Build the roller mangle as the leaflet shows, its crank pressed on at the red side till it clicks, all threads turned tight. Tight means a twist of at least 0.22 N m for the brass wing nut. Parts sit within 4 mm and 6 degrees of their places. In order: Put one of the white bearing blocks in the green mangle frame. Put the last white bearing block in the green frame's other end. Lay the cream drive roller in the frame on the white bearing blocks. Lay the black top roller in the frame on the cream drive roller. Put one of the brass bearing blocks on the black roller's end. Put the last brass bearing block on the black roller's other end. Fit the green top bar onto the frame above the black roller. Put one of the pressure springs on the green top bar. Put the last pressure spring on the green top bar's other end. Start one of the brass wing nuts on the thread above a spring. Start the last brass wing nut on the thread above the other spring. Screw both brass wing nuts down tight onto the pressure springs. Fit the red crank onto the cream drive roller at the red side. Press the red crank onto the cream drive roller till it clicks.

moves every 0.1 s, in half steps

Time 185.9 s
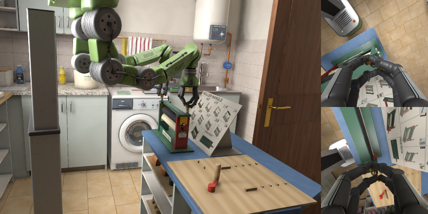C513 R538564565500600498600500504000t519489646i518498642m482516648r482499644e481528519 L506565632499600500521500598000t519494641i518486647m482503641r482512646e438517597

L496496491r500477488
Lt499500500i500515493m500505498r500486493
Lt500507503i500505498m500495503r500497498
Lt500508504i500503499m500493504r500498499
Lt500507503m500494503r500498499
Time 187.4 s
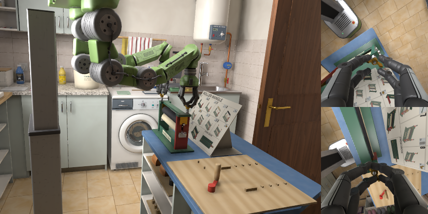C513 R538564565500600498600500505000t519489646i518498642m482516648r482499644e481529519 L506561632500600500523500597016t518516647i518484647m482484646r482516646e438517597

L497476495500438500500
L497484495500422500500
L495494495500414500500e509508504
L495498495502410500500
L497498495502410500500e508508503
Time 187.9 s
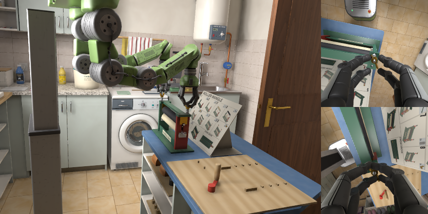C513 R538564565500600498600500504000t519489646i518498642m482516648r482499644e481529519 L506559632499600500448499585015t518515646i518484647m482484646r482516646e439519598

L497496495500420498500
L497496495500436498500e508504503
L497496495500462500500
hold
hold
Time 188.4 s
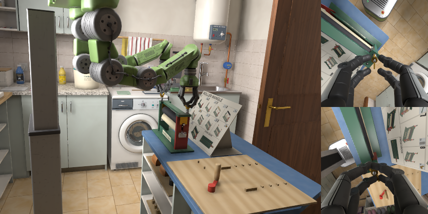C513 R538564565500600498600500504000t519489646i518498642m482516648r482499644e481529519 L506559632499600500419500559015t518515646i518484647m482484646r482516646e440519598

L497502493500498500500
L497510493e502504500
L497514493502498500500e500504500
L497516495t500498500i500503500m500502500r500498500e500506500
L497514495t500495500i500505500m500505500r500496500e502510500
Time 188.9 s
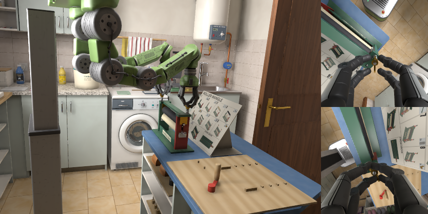C513 R538564565500600498600500504000t519489646i518498642m482516648r482499644e481528519 L506563632499600500418499557013t518515646i518485647m482485646r482515646e439520597

L495510495i500506500e502510502
L495504495t500495500i500506500m500505500r500495500e502506502
L497498495500500498500t500495500i500506500m500505500r500495500e504502503
Lt500495500i500506500m500505500e504500503
Lt500501500i500505500m500505500r500495500
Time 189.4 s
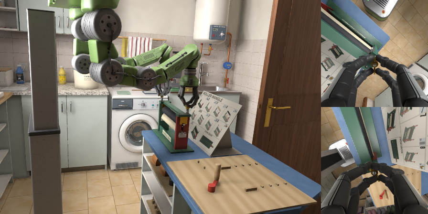C513 R538564565500600498600500505000t519489646i518498642m482516648r482499644e481529519 L506564632500600500418499557001t518509647i518492648m482491647r482510647e439522597

Lt500498499i500503498m500502499r500498499
L497498495500504500500t500489495i500516492m500514493r500486493
L497498495500520500500t500479489i500527483m500525485r500474484
L497496495500536500500t500475485i500534477m500532479r500466478
L497496495500544500500i500535476m500530480
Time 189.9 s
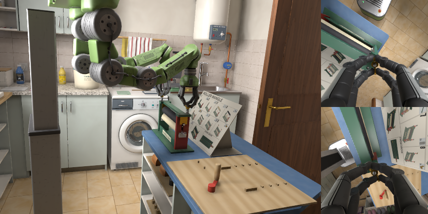C513 R538564565500600498600500504000t519489646i518498642m482516648r482499644e481529519 L506565632499600500430500571000t519506646i518492647m482495645r482509646e439521597

L497494495500544500500t500478487m500528481r500465478
L497494495500528500500i500535477r500466479
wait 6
L499492496
hold
hold
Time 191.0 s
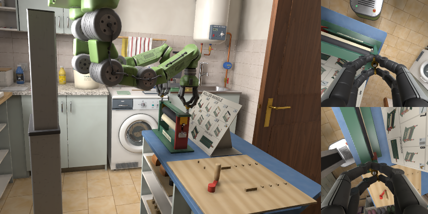C513 R538564565500600498600500504000t519489646i518498642m482516648r482499644e481529519 L506565632499600500442500581000t519506646i518492647m482496645r482509646e439520597

R494500491500488502500t499514493i500490495m500470486r500513492 L499492496502496498500t500489495i500520490m500515492r500481491
R492500490500472502500t499507496i500501499m500482492r500502497 L499492496502488498500t500501500i500501500m500501500r500499500
R494500491500466500500t499498499i500513504m500495497r500489502 Li500499500m500499500r500501500
R496500491500464500500t499493501i500517505m500500499r500485503 L499494496500498500500t500501499i500498500m500499499r500502500
R496498491500466500500t499492502i500517505m500501499r500484504 Lt500501499i500498499m500499499r500501499
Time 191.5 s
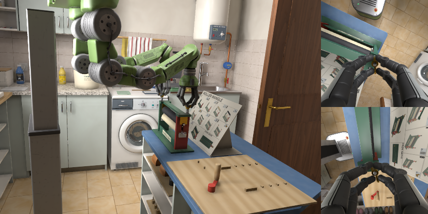C513 R537565564500600498596500528003t519488645i518507644m482516647r482492645e480528519 L506564632500600500437500578002t519509646i518490648m482493646r482512647e439520597

R497498491500470500500t499493502i500509502r500491502 L497494495t500501499i500498499m500498499r500502499
R499500496500482500500t499498501r500497501 L499480496t500506500i500493500m500493501r500506500
R500496498m500499499 L498466500500502500500t500505500i500496500m500495501r500504500
R500480498t500501500 L493464507498510500500t500509501i500492500m500490501r500507500
R498462498t500498500i500503500m500502500r500497500 L485470518496520499500t500507501i500493500m500491501r500505500
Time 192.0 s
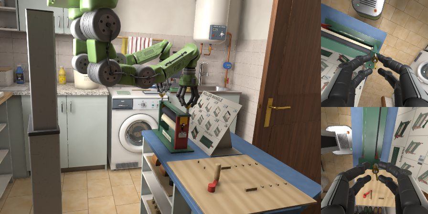C513 R537563563501600498591500541017t518483647i518516646m482516646r482484647e480526519 L506558632500600500440500580015t519515646i518485647m482487646r482517647e439516598

R497456493t500492499i500508500m500509500r500492499 L474484530494538497500
R499462484500502500500t500489499i500511500m500512500r500489499 L469496539492556497500
R503486462502506500500t500491500r500491500 L471510539491564494500m500498500e493502525
R509510441504510501500e500504486 L478518535491566492500e497512526
R514530419504512501500 L486526530494568491500
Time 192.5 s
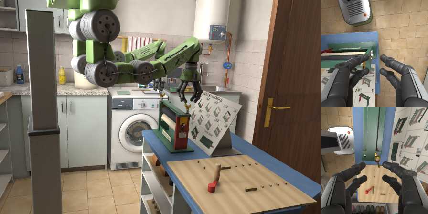C513 R538557556500600499593500537039t518472647i518527646m482527646r482473647e479522514 L499559642502600491486509599025t519520647i518479647m482480647r482521647e436515603

R518542402506514499500i500501500 L493532525494568491500
R517550395506516499500r500499500 L496542520494566489500
R517548395506516501500 L501546516492566486500
R517548395504516501500 L504552513492566486500
R516548397504514501500 L508558512495566485500
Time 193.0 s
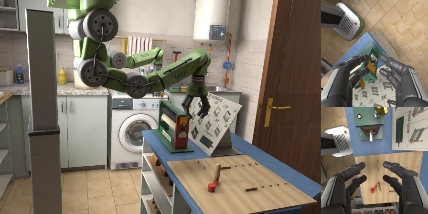C513 R543570529501600506597498523040t518472647i518528647m482528646r482472647e475535500 L499571647504598481549514586026t519520647i518479647m482479647r482521647e438517609

R516548399506514501500 L512562510495564481500
R516548397506516501500e500518480 L517564507495564481500e515526519
R516548397504516501500 L518562503497562481500
R516548397504516499500 L518558501497556481500
R516546397506516499500 L514546502497544483500
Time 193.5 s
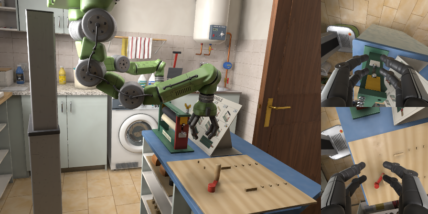C513 R548584501501599511600498508040t518472647i518528647m482528646r482472647e473543490 L504588649507596473590505543026t519520647i518479647m482479647r482521647e442522615

R516548397506516501500 L508532501498530487500
R516546399504514501500 L502516500501514494500
R513546405504514501500
R510546421504512501500 L498498498500500498500
R509548441502510500500
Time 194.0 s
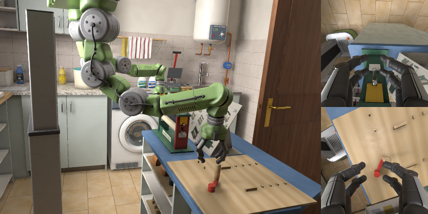C513 R553597475501598517600500495040t518472647i518528647m482528646r482472647e477546481 L506593649508595471596500529026t519520647i518479647m482479647r482521647e443523616

R504548466e508504491 Le502514500
R500546486
R499536496
R498524500
R498512502
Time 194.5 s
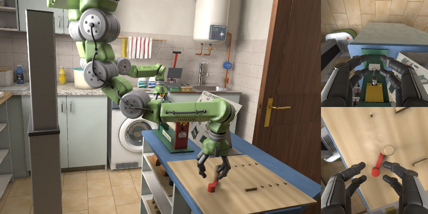C513 R554609470501598517600500493040t518472647i518528647m482528646r482472647e478548479 L506593649509595471596500529026t519520647i518479647m482479647r482521647e443525616

hold
hold
hold
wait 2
L497500504
R498498502 L497502504
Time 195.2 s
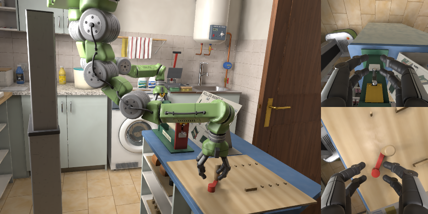C513 R554609470502599517600500493040t518472647i518528647m482528646r482472647e478548480 L506593650509595471596500529026t519520647i518479647m482479647r482521647e443525616

hold
hold
hold
R500514500502500500500e506486499 Le506486503
R502528498e511488498
R502534498e509498497 L498500500
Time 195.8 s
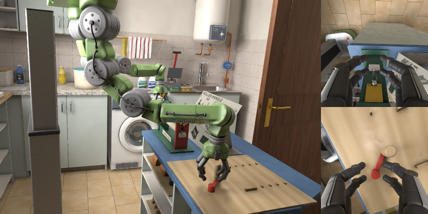C513 R554612470501598518600500493040t518472647i518528647m482528646r482472647e479546479 L506593650509595471596500529026t519520647i518479647m482479647r482521647e443523616

R500534500t500503500i500497500m500498500r500503500
R498526500t500509500i500492500m500492500r500509500
R498516500t500506500i500495500m500495500r500505500
R498508500t500506498i500492498m500492498r500508498
R498500500500498500500t500502500i500498500m500499500r500502500
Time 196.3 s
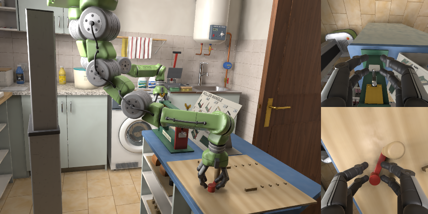C513 R555619470501598518600500493027t518479646i518522646m482522646r482478646e480548479 L506593650509595471596500529026t519520647i518479647m482479647r482521647e443524616

Rt500504500i500496500m500497500r500505500
Rm500498501
Rr500503500
Rt500503499i500496499m500496499r500505498
Rt500509496i500487495m500486495r500515494
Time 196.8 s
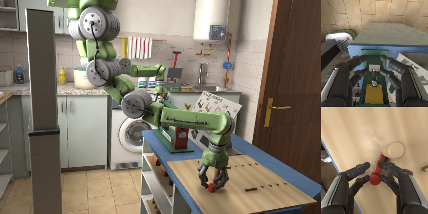C513 R555619470501598518600500493017t518484646i518516646m482520646r482482646e480548479 L506593650509595471596500529026t519520647i518479647m482479647r482521647e443524616

Rt500515493i500478490m500477490r500524489
Rt500514493i500479490m500475489r500525488
Rt500492504i500510505m500497501r500500501
R498496502498500500500i500513506
R498480510494500501500m500496501
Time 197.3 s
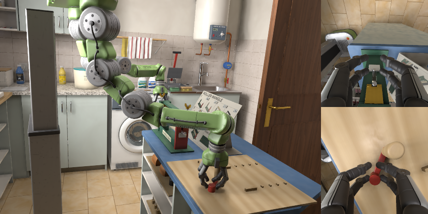C513 R555618470501599517600500493013t518485646i518514646m482520647r482481647e480548479 L506593650509595471596500529026t519520647i518479647m482479647r482521647e443524616

R498462520488500500500r500502500
R501452531482500501500m500495499
R499454540477500502500m500495499r500504499
R502460547475500502500m500495499r500505499
R503470551475500502500m500495499
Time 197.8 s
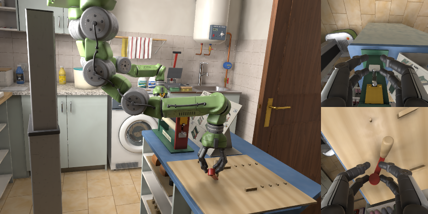C513 R555607480500600497600500493018t518483647i518517647m482519648r482480648e478546486 L506593650509595471596500529026t519520647i518479647m482479647r482521647e443524616

R501480551477500502500m500494498r500506498
R502486547484500501500
R504486537487500502500r500507498
R501482529491500503500m500494498r500508498
R499468516496500499500
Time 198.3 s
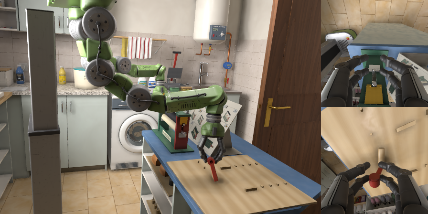C513 R556602491498599483600501493018t518483647i518517647m482519648r482481647e480544493 L506593650509595471596500529026t519520647i518479647m482479647r482521647e443524616

R497454506500498500500m500493497r500508497
R495452505502486502500r500508497
R494458511503472505500m500492497r500509497
R493470517505456507500
R490484521506444509500m500491497r500509497
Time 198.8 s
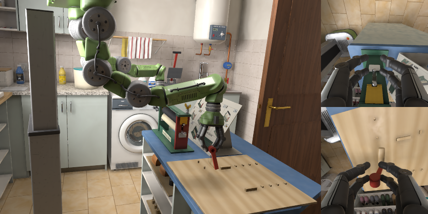C513 R555592494499599486598504519018t518483647i518517647m482519647r482481647e480541493 L506593650509595471596500529026t519520647i518479647m482479647r482521647e443524616

R490492525508440510500
R490496525508440510500m500490497
R490498523509440508500m500490496r500510497
R490498523509440508500m500489496
R490498525509438506500
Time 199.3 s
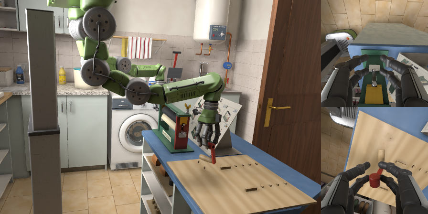C513 R553592501497600492571507570018t518483647i518517647m482519647r482481647e478539494 L506593650509595471596500529026t519520647i518479647m482479647r482521647e443524616

R490500525509438506500m500489496
R490498523509438504500r500511497
R490498523509438504500m500488496r500511496
R490498523508440501500r500512496
R490500523508440501500
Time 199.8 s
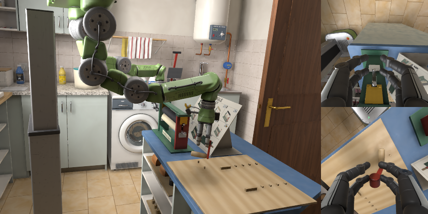C513 R550592508497600499519502598018t518483647i518517647m482519647r482481647e477537495 L506593650509595471596500529026t519520647i518479647m482479647r482521647e443524616

R490498525510438502500m500487496
R490498525510438500500r500512496
R490498523511440498500m500487495r500513496
R490500523511440498500
R490500523511438498500m500486495r500513495e497490504
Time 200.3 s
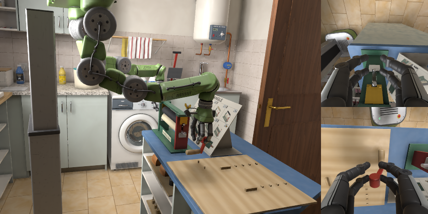C513 R548592515496600506461493592018t518483647i518517647m482518647r482481647e475536495 L506593650509595471596500529026t519520647i518479647m482479647r482521647e443524616

R490498523509438497500e497486504 Le504496503
R490498525509440496500m500486495r500514495
R488500524511440496500
R490498523511440494500r500514495
R490498523511440494500m500485495
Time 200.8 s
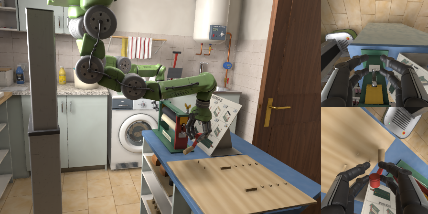C513 R546592522495599512417489554018t518483647i518517647m482518647r482482647e474534496 L506593650509595471596500529026t519520647i518479647m482479647r482521647e443523616

R490500523509438494500r500515495
R490500523510438492500
R490498525512440490500m500484494
R490498525512440490500
R487502526510442490500r500516494
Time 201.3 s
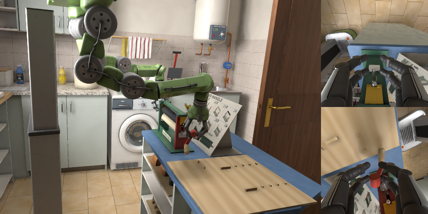C513 R543592529494598519400494498018t518483647i518517647m482518647r482482647e472534497 L506593650509595471596500529026t519520647i518479647m482479647r482521647e443523616

R486508530510446492500
R488512532507460493500
R488516532505476495500m500483493
R489518527505488497500r500517494
R491516519
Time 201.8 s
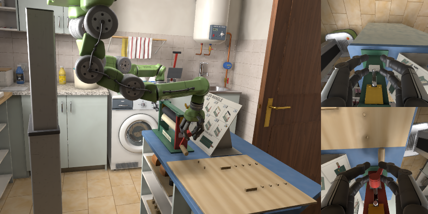C513 R540597538493597522404500471018t518483647i518517647m482518647r482482647e471535499 L506593650509595471596500529026t519520647i518479647m482479647r482521647e443523616

R493514515m500483493
R496510509
R497506504m500482493
Rr500518493
hold
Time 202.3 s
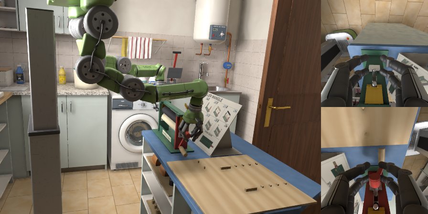C513 R540599540493597522404500471018t518483647i518517647m482518647r482482647e471537499 L506593650509595471596500529026t519520647i518479647m482479647r482521647e443523616

hold
hold
Rm500481493r500519493
hold
R498498498
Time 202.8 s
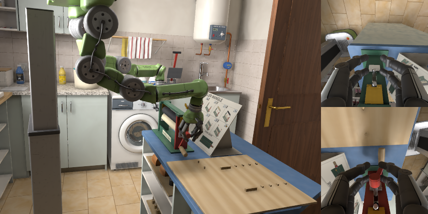C513 R540599540493597522404500471018t518483647i518517647m482518647r482482647e471537499 L506593650509595471596500529026t519520647i518479647m482479647r482521647e443523616

hold
Rr500520492
Rm500480492
hold
hold
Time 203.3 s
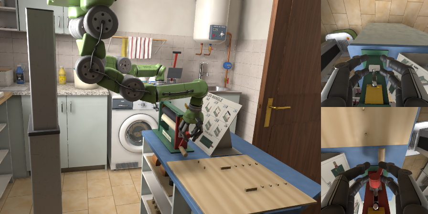C513 R540599540493597522404500471018t518483647i518517647m482518647r482482647e471537499 L506593650509595471596500529026t519520647i518479647m482479647r482521647e443523616

R496502501
R491508504
R491508506500498500500m500479492r500521492
R495502507
R495498507m500479491
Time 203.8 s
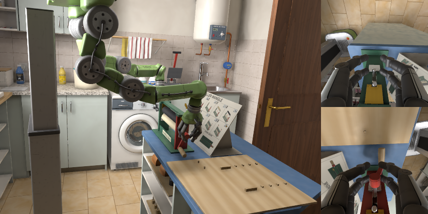C513 R539601541493597522404500470018t518483647i518517647m482518647r482482647e471537500 L506593650509595471596500529026t519520647i518479647m482479647r482521647e443523616

R495496507
R495494507502500500500m500478491
R494492509r500522491
R494494511502500500500
R494496511504500501500
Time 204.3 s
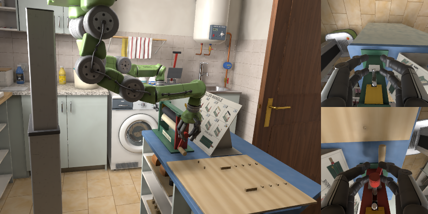C513 R538600544493597523404500471018t518483647i518517647m482518647r482482647e470537500 L506593650509595471596500529026t519520647i518479647m482479647r482521647e443523616

R494496511
R494496509504500501500
R495496507m500478491
Rr500523490
hold
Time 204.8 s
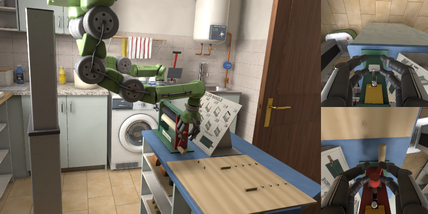C513 R537600545493597525404500471018t518483647i518517647m482518647r482482647e470538500 L506593650509595471596500529026t519520647i518479647m482479647r482521647e443523616

Rm500478490
Rr500524490
Rm500477490
Rt500497500i500502500m500480491r500522490 L498498498
R498496502t500492500i500508500m500486492r500516491 L502504486498500500500
R498496502502500502500t500492500i500508500m500488493r500514492 L505510474494500499500
Rm500489493r500512492 L505512472494500497500
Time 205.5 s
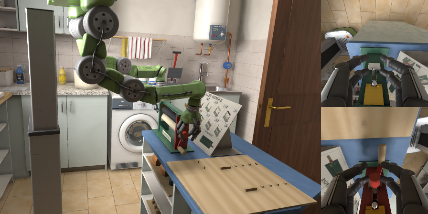C513 R537601546492597525404499471032t518476647i518523647m482519645r482482645e471538500 L507595646509594469596501530026t519520647i518479647m482479647r482521647e443524616

Rm500490494r500511493 L506508477496500497500
Rm500491495r500510495 L504502480
Rm500492496r500508496 L501498484
R498494500m500493497r500507497 L500498490
Rm500494498r500506498
